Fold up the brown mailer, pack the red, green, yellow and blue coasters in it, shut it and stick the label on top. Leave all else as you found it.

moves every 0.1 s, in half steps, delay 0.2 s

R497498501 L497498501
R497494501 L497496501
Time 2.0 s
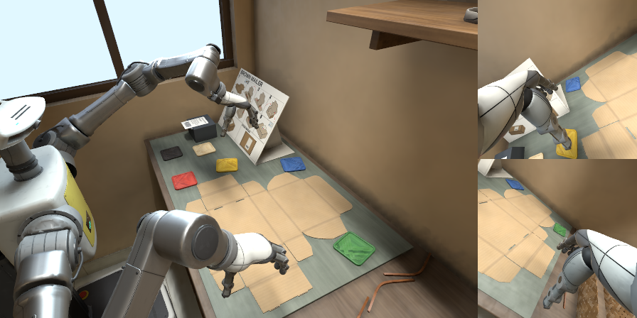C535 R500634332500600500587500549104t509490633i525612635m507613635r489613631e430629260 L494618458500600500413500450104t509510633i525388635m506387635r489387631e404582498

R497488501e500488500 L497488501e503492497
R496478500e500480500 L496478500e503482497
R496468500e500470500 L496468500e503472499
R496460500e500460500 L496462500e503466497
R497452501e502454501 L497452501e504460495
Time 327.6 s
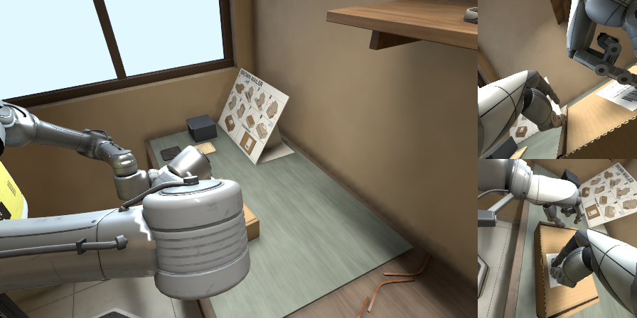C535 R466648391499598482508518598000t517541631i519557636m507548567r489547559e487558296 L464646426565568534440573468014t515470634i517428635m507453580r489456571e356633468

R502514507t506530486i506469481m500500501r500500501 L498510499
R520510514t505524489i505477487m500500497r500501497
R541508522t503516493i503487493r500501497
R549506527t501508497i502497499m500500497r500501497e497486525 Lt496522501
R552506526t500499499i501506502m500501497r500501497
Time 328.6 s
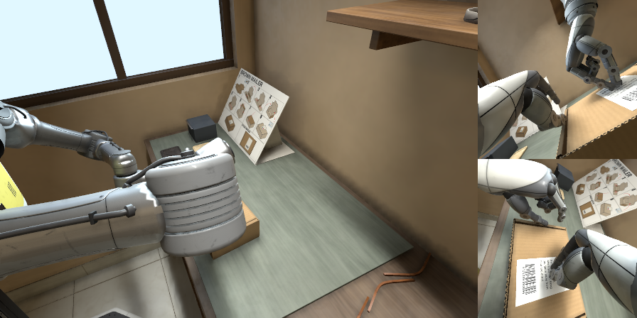C535 R480650402498598483508517598000t517537632i520550633m507548569r489546561e486556306 L464646426565568534440573468014t515470634i517428635m507453580r489456571e356633468

R526506476m500500502r500500502e503500486
R522508464t501503499i500505502r500500502e504498478
R514510463t503515494i502491495m500500501e504498474
R488512463t506527488i505477487m500500499r500500499
R464512465t506528487i505475484m500500497r500501497
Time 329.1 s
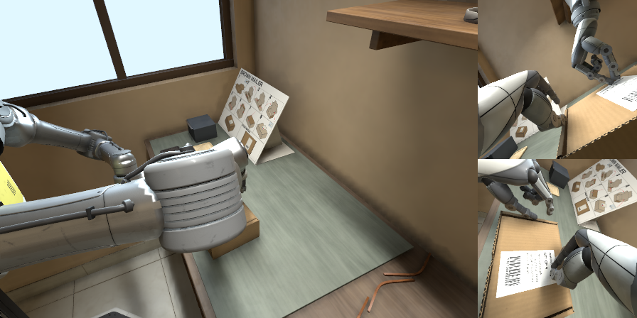C535 R488649400498599483508517598000t517539631i520553635m507548573r489545565e486555306 L464645426565568534440573468014t515471634i517428635m507453580r489456571e356632468

R452508464t504518492i503484492
R450510464t502510496i503493497m500500497r500501497
R451510466t500501499i502502501m500500497r500501497
R451512466t499496501i501506503m500500497
R448512467m500501500r500500501
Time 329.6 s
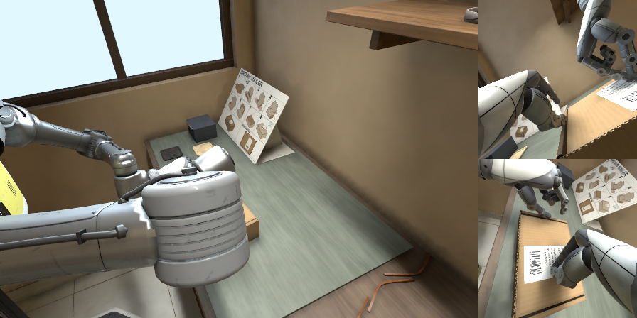C535 R479649392499599483508517598000t518542630i519552634m507548570r489546562e487556298 L464646426565568534440573468014t515471634i517428635m507453580r489456571e356633468

R454512470m500500503r500499503
R471514480t500501500i500504501m500500504r500499504
R489506489t503516494i502489494m500499504r500499503e499500502
R498484495t506527488i505478486m500500501r500500501e498474506
R503466499t506528486i505475484m500501498r500500498
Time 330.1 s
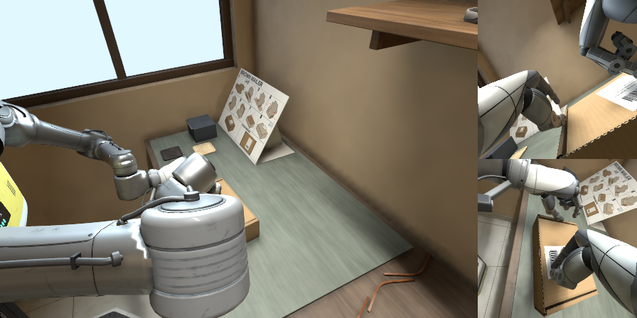C535 R469650387499599484508516598000t517539631i520552635m507548571r489545563e487559292 L464646426565568534440573468014t515470634i517428635m507453580r489456571e356633468

R502470501t504518492i502484491m500500497r500501497
Rt502509496i504492497m500500497
Rt500500499i502500501m500500497r500501497
Rt499495501i501505502m500501497
Rm500501500r500500501
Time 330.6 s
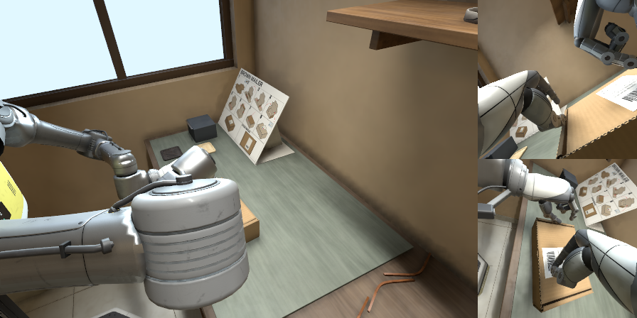C535 R470645387499599483508517598000t518544630i520554634m507548569r489546561e487554292 L464645426565568534440573468014t515471634i517428635m507453580r489456571e356633468

Rt500499500i499500500m500499504r500499503 Lt496522502
Rt503515495i503484493m500499505r500499504
Rt505528488i505471484m500499502r500499502
Rt506528487i503472483m500501499r500500499
Rt504517493i498483491m500500497r500501497
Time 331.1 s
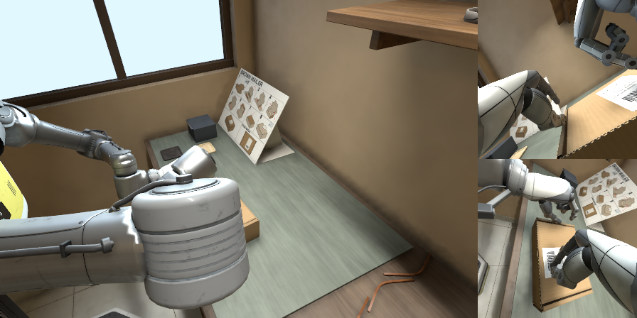C535 R470645387499598483508517598000t518544629i526552634m507548571r489546563e487554292 L464645426565568534440573468014t515470634i517428635m507453580r489456571e356632468

Rt502509497i502488495m500500497
Rt500501499i502496499m500500497r500501497 Lt496523501
Rt499494502i501503502m500501497
Rt499493501m500501500r500500501
Rt499495501m500500503r500499503
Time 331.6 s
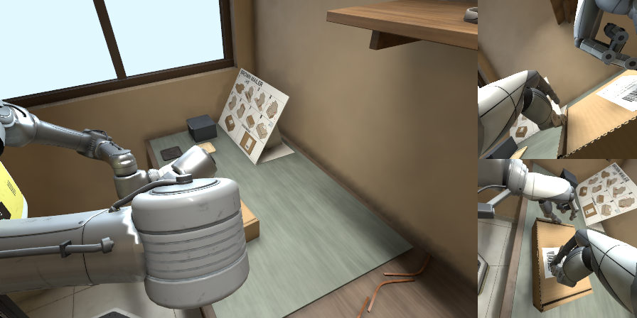C535 R470645387499598483508517598000t518545630i522555635m507548567r489547560e487554292 L464645426565568534440573468014t515470634i517428635m507453580r489456571e356632468

R498496499t500499501i499499500m500499505r500499504 L498510499t496525500i500497500
R501482496t499495502i498506501m500499505r500498504 L498500499t495530499i499494500
R507468494t497484502i497520502m500499507r500498506 L498490499t495534498i500491500
R507458494t496477501i497528501m500499508r500498507 L496482499t495534497i500491500
R508456490i498524499m500500507r500499506 L494478504500498500500
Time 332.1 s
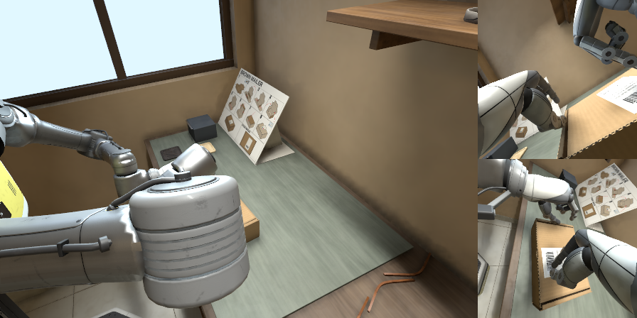C535 R470643386499598483508517598001t517537632i519560637m507548572r489545564e486553291 L464644426565568534440573468021t514476634i516424635m507453580r489456571e356632468

R519450479t498490500i499512498m500500502 L490470522501498496500t497521498
R531446469t500497501i500503499m500500502 L486462542505498491500t499511499
R540444464t500500501i500499499 L483454551507498488500t501494501
R541448460 L480454557506496490500t503482502
R544452457t500501500e482458463 L480460563506496490500t503481501
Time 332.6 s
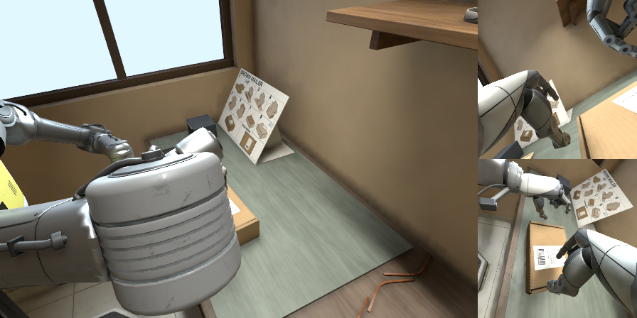C535 R476630381499599483508517598035t513516633i516586636m507547580r489543571e484542285 L462637432567565536443576469053t510504632i516416635m507453580r489456571e355628472

R547456456t500501500e482464463 L480464569507496488500t502487501
R547462456e484474464 L478468575507496488500
R547466456i500499500 L476470579506494490500
R549468455t500501500 L476472581508494490500t500499500
R546470458 L476474574508496490500
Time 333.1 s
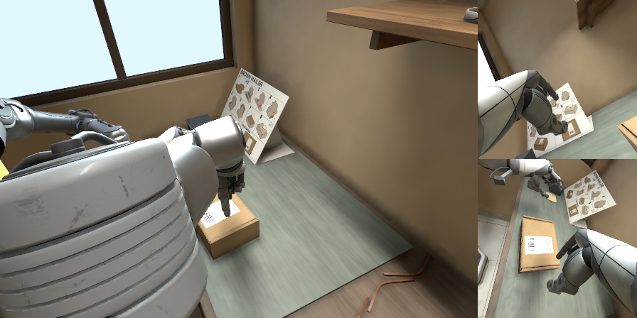C535 R488619370499599483508517598033t513517634i516585636m507547581r489543571e479532273 L457626451572556542452583471032t513483634i516416635m507453580r489456571e343617481

R528480472 L484484547505496491500
R509492488 L494494517501498496500
L499498502
hold
hold
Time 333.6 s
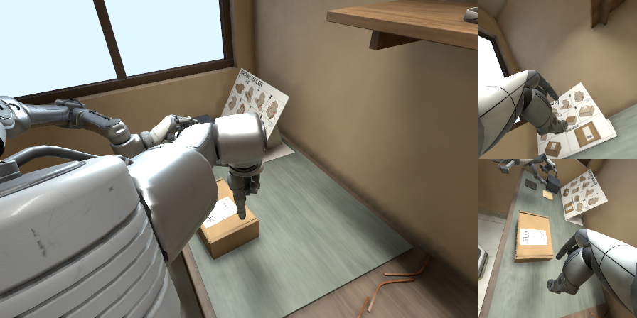C535 R496614363499599483508517598032t513518634i516584636m507547581r489543571e477530266 L453622464574550546457587474032t513482634i516416635m507453580r489456571e333608486

hold
L498498495
hold
hold
hold
hold
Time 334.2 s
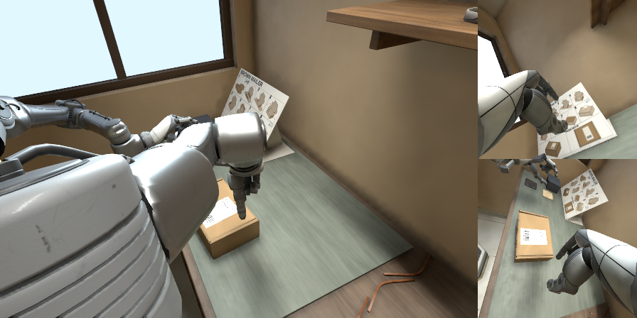C535 R496614363499598483508517598032t513518634i516584636m507547581r489543571e477530266 L453622464574550546458587474032t513482634i516416635m507453580r489456571e333609486

hold
hold
hold
hold
hold
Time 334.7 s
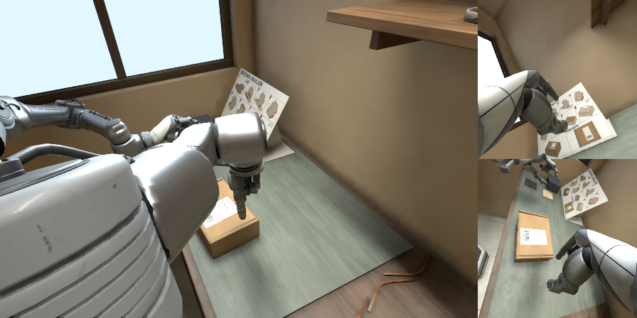C535 R496614363499598483508517598032t513518634i516584636m507547581r489543571e477530266 L453622464574550546458587474032t513482634i516416635m507453580r489456571e333609486

hold
hold
hold
hold
hold
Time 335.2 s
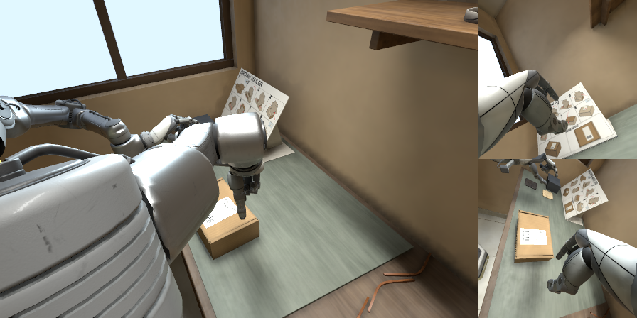C535 R496614363499598483508517598032t513518634i516584636m507547581r489543571e477530266 L453622464574550546458587474032t513482634i516416635m507453580r489456571e333609486

done
